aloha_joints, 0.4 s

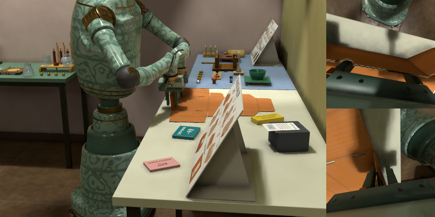R joints 48 34 -71 117 85 -99 7, 346 -72 26, -3 26 -97, -99 -11 0, 27. L joints 56 24 -82 111 89 -115 128, 348 57 15, 0 0 -100, -12 99 0, 110. Torso joints 318. Base. Camera 855 -2000 610, -26 92 -29, 96 27 -2
[0.980, 0.414, -1.439, 1.937, 1.557, -2.004, 2.242, 1.00, 0.831, 0.602, -1.243, 2.051, 1.484, -1.732, 0.131, 0.25, 0.318, 0.000, 0.000, 0.000]

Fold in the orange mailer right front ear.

[0.966, 0.407, -1.458, 1.927, 1.509, -2.004, 2.249, 1.00, 0.885, 0.672, -1.225, 2.041, 1.566, -1.761, 0.086, 0.45, 0.318, 0.000, 0.000, 0.000]
